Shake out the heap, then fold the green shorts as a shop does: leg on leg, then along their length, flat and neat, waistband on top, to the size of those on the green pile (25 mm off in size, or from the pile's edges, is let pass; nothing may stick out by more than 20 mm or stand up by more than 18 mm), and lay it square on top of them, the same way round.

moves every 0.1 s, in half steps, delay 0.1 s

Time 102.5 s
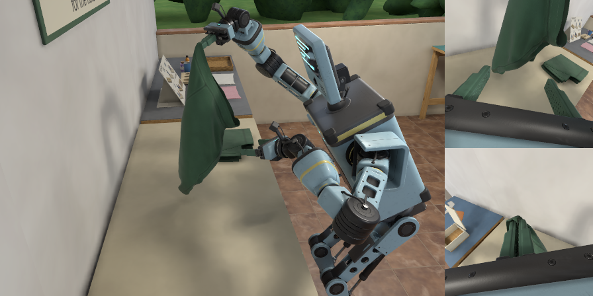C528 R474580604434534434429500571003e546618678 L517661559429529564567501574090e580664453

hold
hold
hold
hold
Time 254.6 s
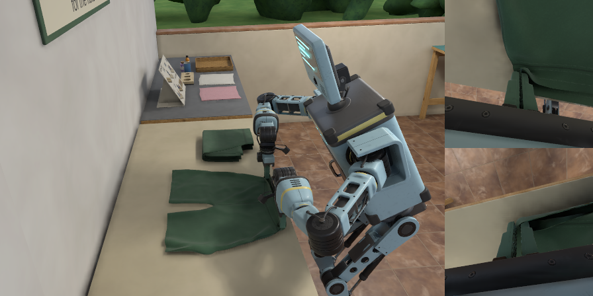C528 R540737631500600501506501400009e549677708 L546737541500600501494499600002e565685466

R500500497500500500513 L500500503500502500520
hold
R500498497 L500500503500500500505
R501492499 L500492503
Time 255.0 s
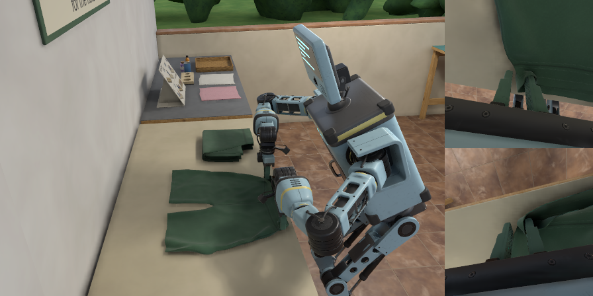C528 R540737631500600501505501400022e549677707 L546737541500600500495500600023e564685466

R503484497 L501484501
R503480500 L504480501
R503478500500500500507 L503478500500500500506
R500464500 L500462500
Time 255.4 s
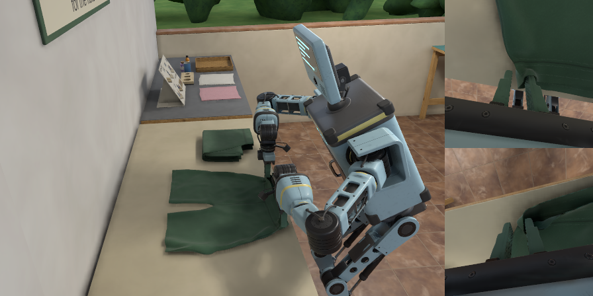C528 R541734631500600501505501400022e548676707 L546734542500600501495499600028e564684467

R497446500500500500511 L497446500500498500504
R497438500 L497438500
R497442500 L496444499
R499466499 L497466500
